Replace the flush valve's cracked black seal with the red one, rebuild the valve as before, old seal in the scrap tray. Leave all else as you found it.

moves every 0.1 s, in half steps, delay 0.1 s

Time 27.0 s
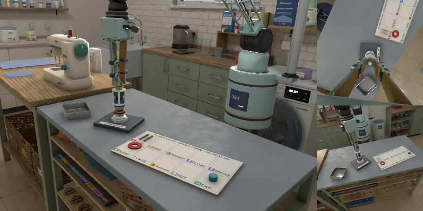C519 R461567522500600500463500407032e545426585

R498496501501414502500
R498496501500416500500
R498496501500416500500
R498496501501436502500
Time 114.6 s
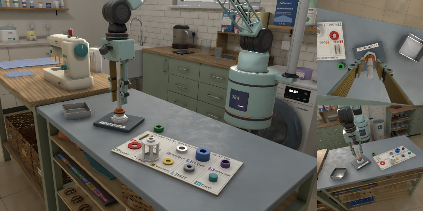C519 R461588522501600501429500571046e539435580

R500532500
R500512500
hold
hold
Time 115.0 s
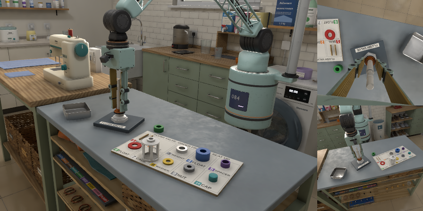C519 R461594522500600500429500571046e537439579

R501500502501500502473
hold
hold
hold
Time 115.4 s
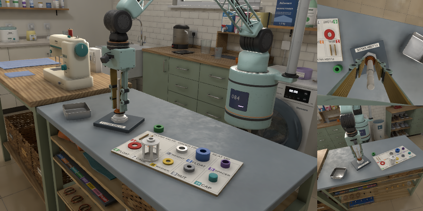C519 R461595522500600501429499571036e537439578

hold
hold
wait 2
R500478500
R500454500
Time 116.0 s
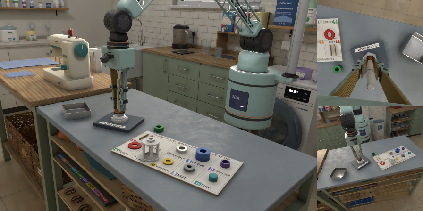C519 R461595523500600501429499571028e537439578

R500430500
R500426500
R500424500
R500424500
